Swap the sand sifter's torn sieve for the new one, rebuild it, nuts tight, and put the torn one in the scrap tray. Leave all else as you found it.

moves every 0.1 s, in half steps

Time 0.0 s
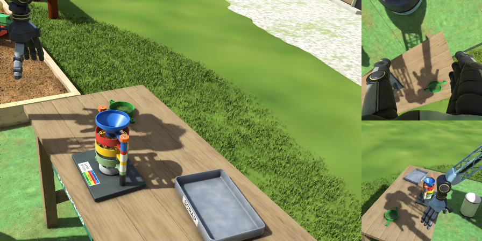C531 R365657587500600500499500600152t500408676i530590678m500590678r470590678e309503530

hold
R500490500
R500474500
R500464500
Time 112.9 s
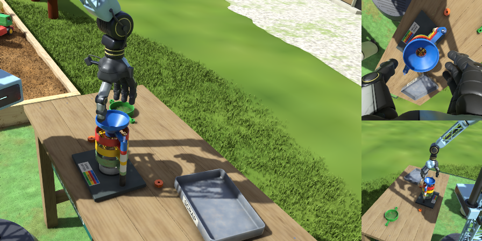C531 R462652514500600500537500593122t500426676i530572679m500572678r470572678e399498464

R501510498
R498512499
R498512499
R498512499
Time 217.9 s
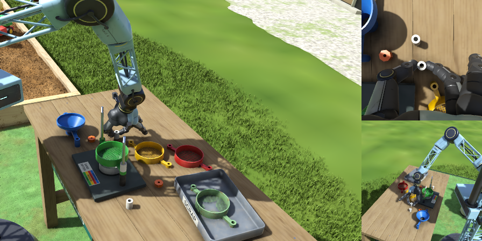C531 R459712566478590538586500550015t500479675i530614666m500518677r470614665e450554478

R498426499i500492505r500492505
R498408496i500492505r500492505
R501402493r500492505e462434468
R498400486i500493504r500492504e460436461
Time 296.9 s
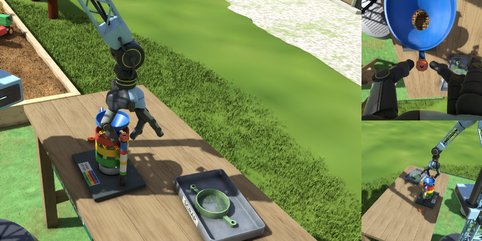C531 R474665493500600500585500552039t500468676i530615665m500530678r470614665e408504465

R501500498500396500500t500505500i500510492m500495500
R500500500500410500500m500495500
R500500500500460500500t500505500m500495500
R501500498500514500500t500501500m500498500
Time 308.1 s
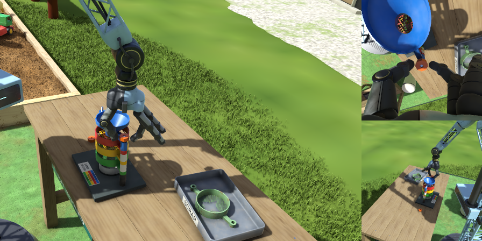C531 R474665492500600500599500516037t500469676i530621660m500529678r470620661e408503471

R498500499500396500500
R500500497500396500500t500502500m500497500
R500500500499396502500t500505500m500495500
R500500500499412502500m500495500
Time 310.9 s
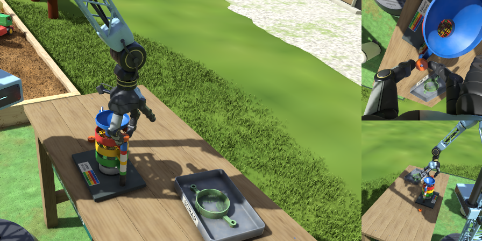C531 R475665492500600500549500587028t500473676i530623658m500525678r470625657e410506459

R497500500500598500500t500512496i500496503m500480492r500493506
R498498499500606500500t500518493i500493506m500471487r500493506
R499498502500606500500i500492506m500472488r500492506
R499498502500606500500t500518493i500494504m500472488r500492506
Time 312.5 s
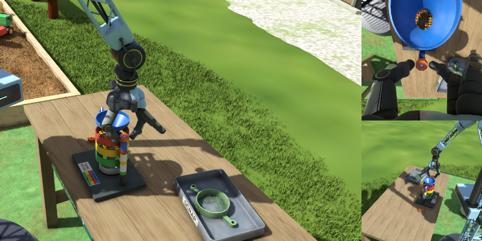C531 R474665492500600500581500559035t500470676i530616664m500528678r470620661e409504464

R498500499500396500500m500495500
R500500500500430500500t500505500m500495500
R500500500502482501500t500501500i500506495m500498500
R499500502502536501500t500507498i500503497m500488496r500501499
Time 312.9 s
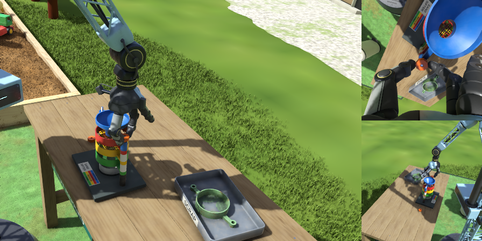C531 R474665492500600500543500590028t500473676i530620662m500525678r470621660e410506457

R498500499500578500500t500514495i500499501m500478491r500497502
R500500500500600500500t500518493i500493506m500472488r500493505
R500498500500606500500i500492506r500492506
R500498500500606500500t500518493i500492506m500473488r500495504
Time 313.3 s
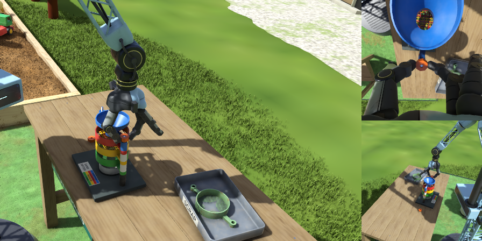C531 R474665492500600500585500553024t500475675i530618663m500522677r470613667e409504466

R500498500500604500500i500492505m500473489r500498501
R500498500498604499500t500511496i500497502m500483494r500501499
R500498500498604499500t500502499i500503498m500497499r500502499
R500498500500588500500t500499500m500501500
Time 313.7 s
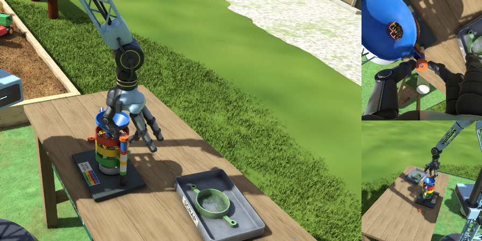C531 R474665492500600500595500467025t500474675i530611668m500523678r470606672e408503477

R500498500500542500500
R500498500500500500500t500499500m500501500
hold
Rt500497500m500503500
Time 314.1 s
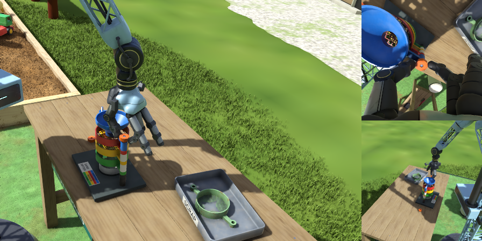C531 R474665492500600500588500453029t500472675i530615665m500525678r470610669e407503478

R500500500500498500500t500496500
hold
R500500500500486500500t500498500i500504497m500502500r500506495
R497500500500448500500i500507494r500510492
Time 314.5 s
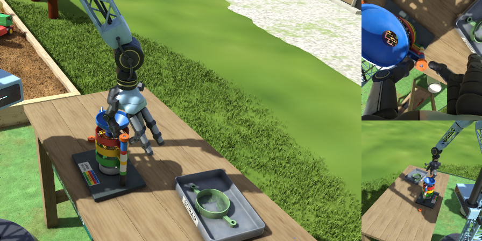C531 R474665492500600500590500457035t500469676i530616665m500528678r470611668e407503478

R498502499500412500500i500508494m500502500r500510492
R500502497500396500500i500505495r500510492
R501500498500394500500
R500500500500396500500i500503497r500504496
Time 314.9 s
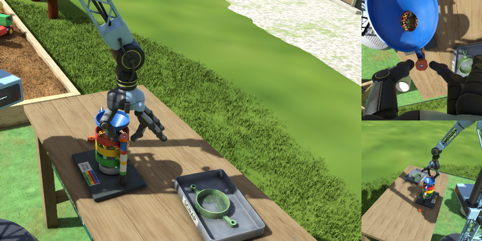C531 R474666492500600500596500527037t500469676i530622659m500529678r470623659e408504469

R500500500500396500500t500501500i500502498m500499500r500502498
R500500500500396500500t500504500m500496500
R498500499500400500500i500501499
R498500499500438500500t500504500m500496500
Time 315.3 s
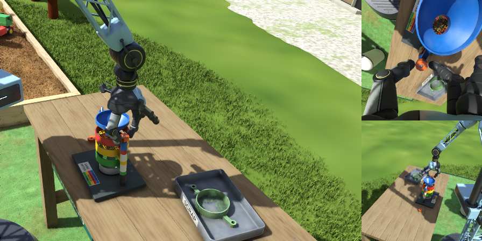C531 R474666492501600500549500587032t500471676i530624657m500527678r470625657e410505459

R500500500500492500500t500504500m500496500
R502500501500546500500t500501500m500499500
R500498500500584500500t500505498i500497503m500490497r500497503
R500498500502602501500t500512496i500495504m500480493r500493506
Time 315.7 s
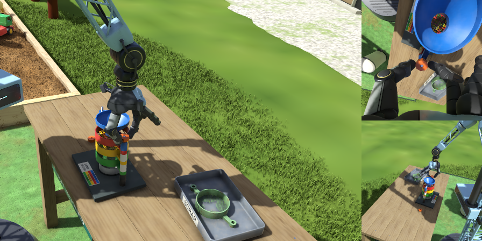C531 R474666492501600500569500573028t500473676i530624657m500525678r470625657e409505462

R500498500500606500500t500518493i500493506m500471488
R500498500500606500500i500492506m500473489r500493506
R497498500500604500500t500519493i500492506m500473488r500492506
R498498499500604500500t500510497i500498501m500486495r500497502e492494539
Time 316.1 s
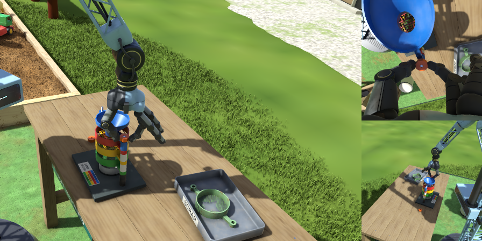C531 R474666492500600500600500502024t500475675i530616664m500522677r470617664e408503472

R499498502500604500500t500499500i500504497m500500501r500503498
R500498500498580499500m500501500
R500498500498530499500t500499500
R500498500500476500500t500499500m500500499
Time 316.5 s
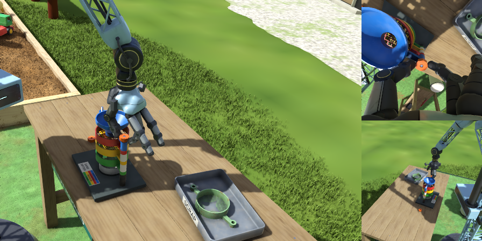C531 R474665492500600500587500450029t500473675i530619661m500525678r470619662e407503479

R498500499500430500500t500499500i500501499m500500499
R500500500500402500500t500496500m500503500
R500500500500394500500m500503500
R500500500500396500500t500498500
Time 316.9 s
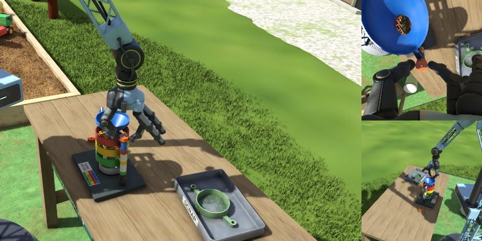C531 R474665492501600500599499512033t500470675i530620661m500526678r470619662e408503471

R498500499500396500500i500502499m500502500r500502498
R500500500499396502500t500501500i500505496m500499500r500505495
R501500498499396502500t500504500m500496500r500505495
R501500498502404501500
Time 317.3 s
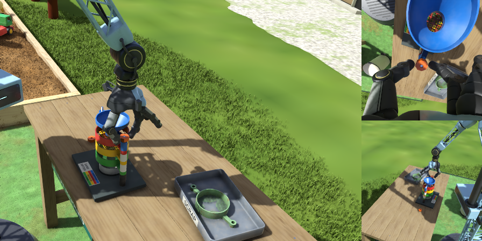C531 R474665492500600499562500579033t500470675i530624658m500527678r470623658e410505461

Rt500504500m500496500
R498500499500502500500t500504500m500497500
R499500502500554500500t500502500i500499501m500495499r500500501
R499500502500590500500t500509497i500495505m500484494r500496503
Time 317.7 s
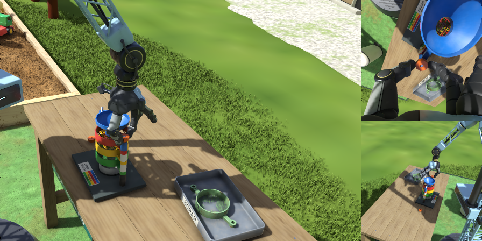C531 R474665492500600500557500582028t500473676i530625657m500524678r470625657e410505460

R500500500500604500500t500516494i500493506m500474490r500493506
R500500500500606500500t500517493i500493506m500473488r500493506
R498498499500606500500t500518493i500492506m500473489r500492506
R497498500500604500500t500516494i500493505m500476490r500493505
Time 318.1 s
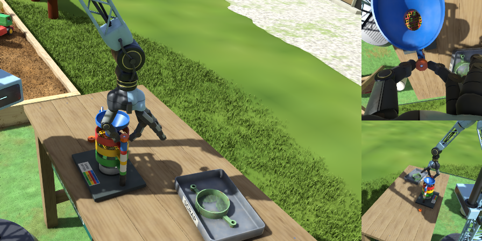C531 R474666492500600500598500518024t500475675i530617663m500522677r470617663e408504470

R500498500500604500500t500507498i500499501m500489497r500499501
R500498500498604499500t500499500i500504497m500499500r500505496
R499498502498572499500m500501500
R499498502500520500500t500499500
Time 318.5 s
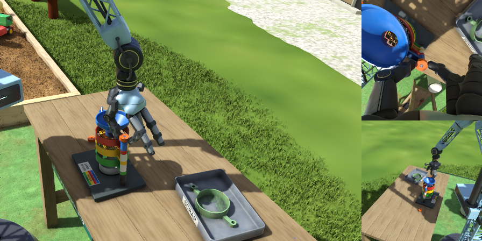C531 R474666493500600500587500450028t500473675i530617663m500524678r470618662e407503479

R500500497500464500500t500499500m500500499
R500500497500420500500t500498500m500500499
R500500500500400500500t500496500m500503500e507506449
R500500500500396500500t500497500m500503500
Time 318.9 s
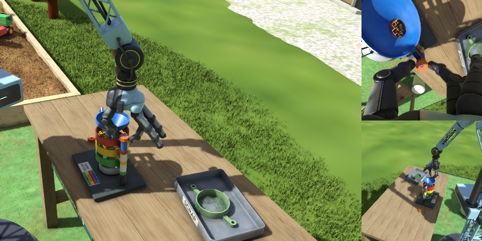C531 R474665492500600500600500496031t500471675i530619662m500525677r470619661e408503473

R500500500500394500500t500499500
R500500500500394500500t500499500i500502498m500502500r500502499
R500500500499396502500t500502501i500506495m500499501r500505496
R498500499499396502500t500504501i500506495m500497501
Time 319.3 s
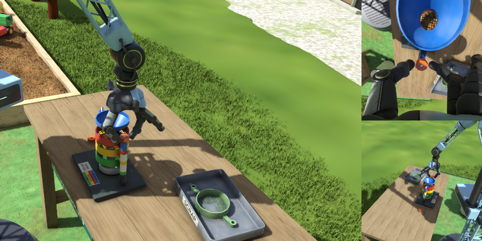C531 R474665492500600500573500568035t500470676i530620661m500528677r470622659e409505463

R500500500500412500500t500504500
R500500500502460501500t500505500m500495500
R500500500502514501500t500504499m500494499
R500500500500564500500t500511496i500497503m500484494r500495505
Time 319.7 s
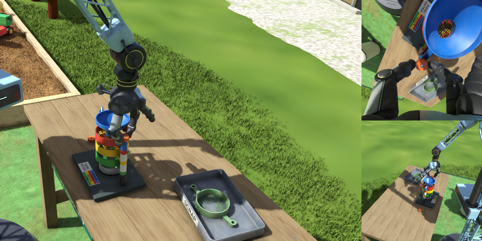C531 R474666492500600500547500588027t500474676i530625657m500524678r470624657e410506458

R498498499500594500500t500517493i500493506m500474489r500493506
R500498500500604500500t500517494i500492507m500474489r500493506
R500498500500606500500t500517494i500492506r500492506
R500496500498606499500t500518494i500492506m500474489r500492506
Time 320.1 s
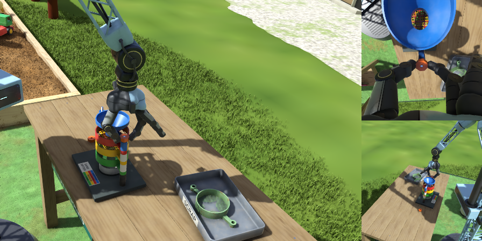C531 R474666492500600500594500533024t500475675i530617664m500522677r470617663e409504468

R500496500498604499500t500514495m500479492r500494504
R500496500500604500500t500505498i500501499m500492497r500501499
R500498500501602498500t500499500i500505496m500500501r500505496
R500498500500562500500m500501500r500506496
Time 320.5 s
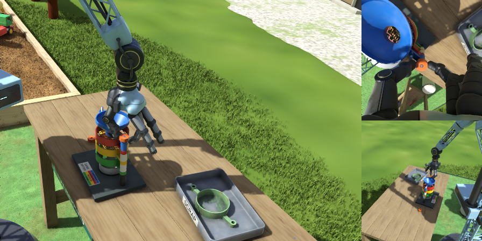C531 R474666492500600500590500457026t500474675i530614665m500523678r470614665e407503478

R500498500498510499500t500499500
R500500500498490499500m500500499
R498500499500492500500t500498499m500502499
Rt500496500m500504500
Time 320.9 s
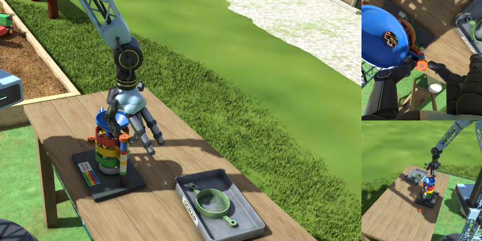C531 R474665492500600500589500454029t500472675i530617663m500525678r470618663e407503479

Rt500497500
R500500500500498500500i500502498m500503500r500502498
R499500502500464500500i500505496m500502500r500504496
R500500500500422500500t500499500i500506496r500505495
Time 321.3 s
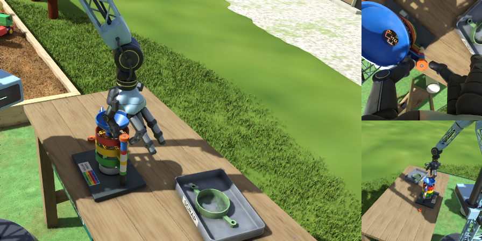C531 R474666493500600500593500463035t500470675i530619662m500528678r470619662e407503477

R500500497500400500500i500505496r500505496
R500500500500396500500r500504497
R500500500500396500500t500499500i500501499
R500500500500396500500
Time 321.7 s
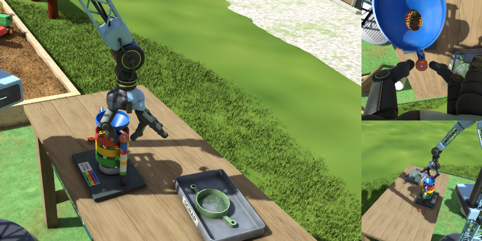C531 R474666493501600500592499538037t500469675i530622659m500529678r470625657e409504468

R500500497499396502500t500503500m500497500
R498500499499396502500t500504500m500496500e510514445
R500500500500420500500
R501500498500470500500t500504500m500496500
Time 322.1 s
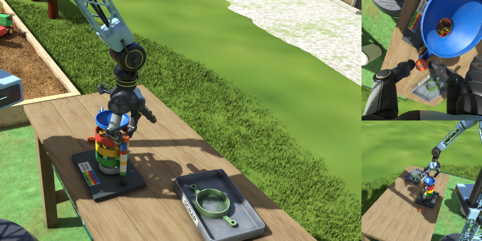C531 R474666492501600500544500590031t500472675i530623659m500526678r470625657e410506457

R500500500502524501500t500504500m500496500
R499500502502570501500t500500501m500498499
R498500499500598500500t500506498i500499500m500490496r500498502
R499498502498606499500t500513495i500496503m500479492r500494505
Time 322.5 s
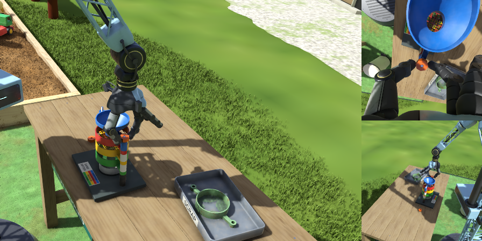C531 R474666492500600500570500572028t500473676i530623659m500525678r470625657e410505463

R500498500500606500500t500518493i500493506m500472489r500491508
R500498500501606498500i500493505r500491507
R500498500501604498500t500513496i500497502m500481493r500496503
R500498500500604500500t500503499i500502499m500495498r500503498
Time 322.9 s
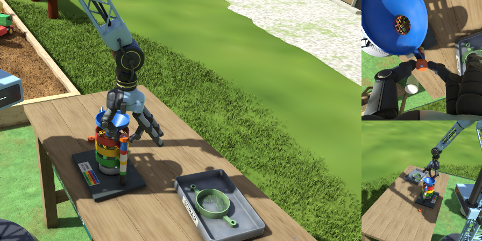C531 R474666492500600501600500490024t500475675i530612667m500523677r470615665e408503473

R500498500500596500500t500499500i500505496m500501500r500506495
Rt500499500i500504497m500501500
R500498500498498499500t500499500m500501500
R500498500500446500500t500499500m500501500
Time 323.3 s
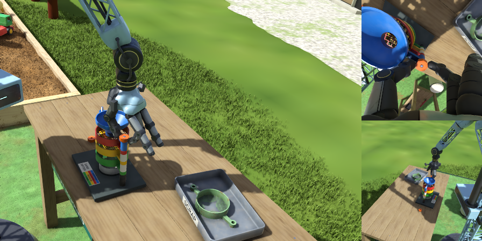C531 R474666492501600500588500453029t500473675i530614666m500525677r470620661e407503478

R498500499499410502500t500497500m500503500
R500500497499396502500
R500500500500394500500i500504497r500501499
R500500500500396500500t500498500i500507494m500502500r500502498
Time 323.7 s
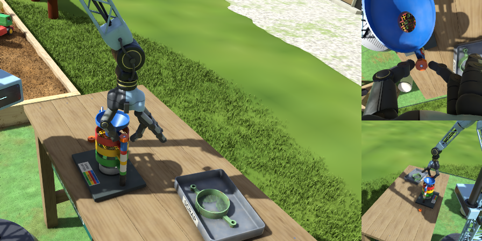C531 R474666493500600500597500523034t500470676i530615665m500527677r470621660e408504469

R498500499500396500500t500500501i500510492m500501501r500504497
R500500500500396500500t500504500m500497500
R500500500500396500500
R500500500500428500500t500505500m500495500
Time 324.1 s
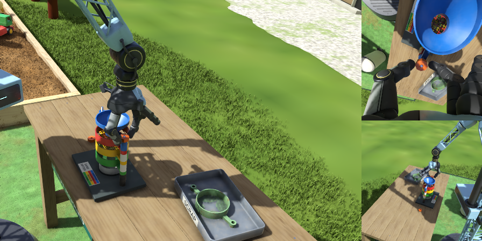C531 R474666493501600500552500585031t500472676i530624658m500526678r470625657e410506459

R500500497502480501500t500504500m500496500
R500500500502536501500t500502499
R500500500500580500500t500509497i500495504m500487495r500497503
R499500502500600500500t500515494i500493506m500476490r500493506
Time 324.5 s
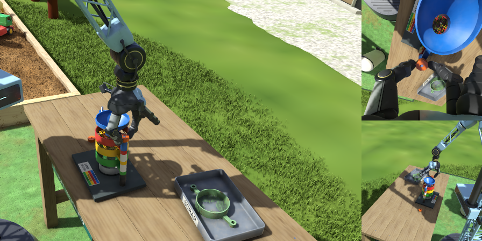C531 R474666492500600500566500575027t500474676i530624657m500524678r470624657e410505461

R499498502500606500500t500518493i500493506m500472488r500492507
R500498500500606500500t500519493i500492506r500492506
R500498500500604500500i500492506r500492506
R500498500500604500500t500511496i500497502m500484494r500497502
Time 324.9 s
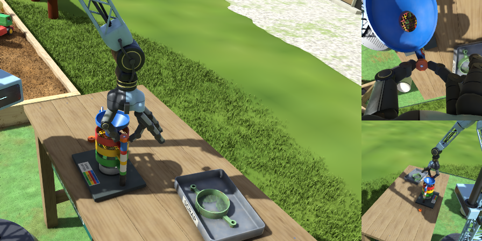C531 R474666492500600500600500506024t500475675i530614665m500522677r470615665e408504471

R500498500498606499500t500502499i500503498m500497499r500504497
R500496500498590499500t500499500i500506496m500501500
R500498500500540500500t500499500
R500498500500486500500t500499500
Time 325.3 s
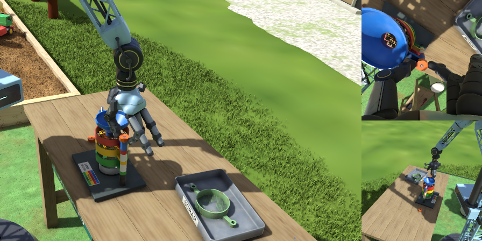C531 R474666492500600500586500450028t500473675i530619662m500525678r470618663e407503479

R500500500500436500500t500499500m500500499r500501499
R500500500500406500500t500497500m500503500
R500500497500396500500i500501499e506506447
R498500499500394500500
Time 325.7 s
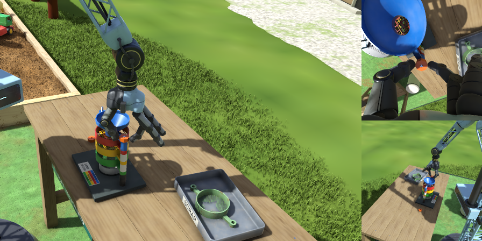C531 R474666492500600500600500498031t500471675i530619662m500526677r470619662e408503471

R498500499500396500500
R500500500500396500500t500501501i500506494m500500501r500506495
R500500500499396502500t500504501m500497501
R500500500499398502500t500504500
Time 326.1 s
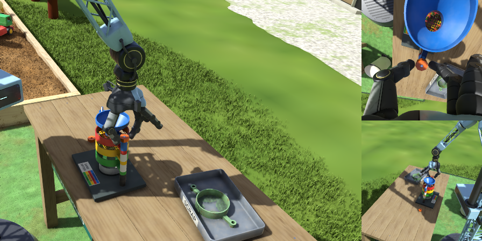C531 R474666492500600500565500576033t500471676i530619662m500527678r470623659e409505461

R500500500500438500500t500505500m500495500
R500500497502492501500t500504499m500495499
R500500500502546501500t500510497i500503498m500485495r500497502
R500500500500584500500t500516494i500499501m500475490r500493506
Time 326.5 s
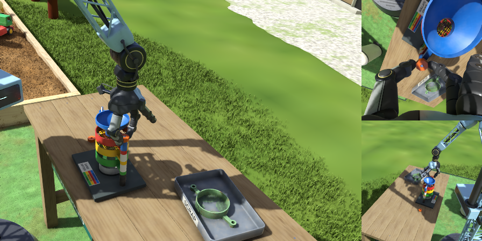C531 R474666492500600500554500584026t500475676i530619662m500524678r470624658e410506459

R499498502498602499500i500495504r500493506
R500498500501606498500t500516494i500491506r500492506
R500498500501606498500t500515495i500491506m500478491r500492506
R500498500500606500500t500514495i500493505m500479492r500492506
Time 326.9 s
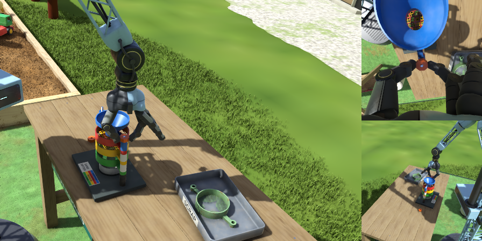C531 R474666492500600501595500531024t500475675i530613667m500523678r470616665e408504469

R500498500500606500500t500507498i500500501m500489497r500499501
R500498500500604500500t500499500i500504497m500499500r500504497
R500498500500580500500m500501500
R500498500498530499500t500499500r500504497
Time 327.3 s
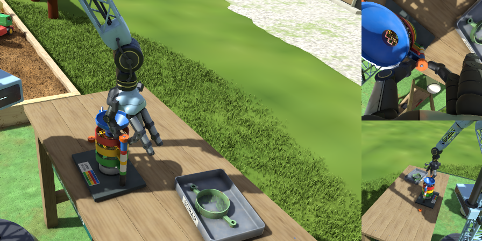C531 R474666492500600500588500452027t500474676i530610669m500524678r470615665e407503478

R500498500498496499500i500505496
R500500500500490500500t500499500i500505496m500501500
R500500500t500495500m500505500r500501499
Rt500494500i500509494m500506500r500504497
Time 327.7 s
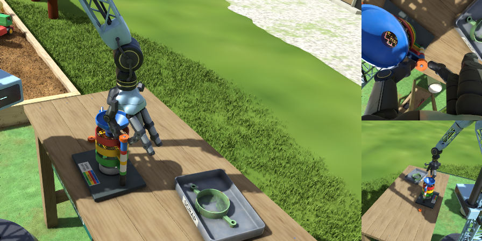C531 R474666492500600500589500453029t500473676i530609670m500525678r470617664e407503478

Ri500508494m500504500r500506495
Rt500498500i500515488r500506495
R500500500500480500500i500511491r500504497
R498500499500438500500t500501500r500503497
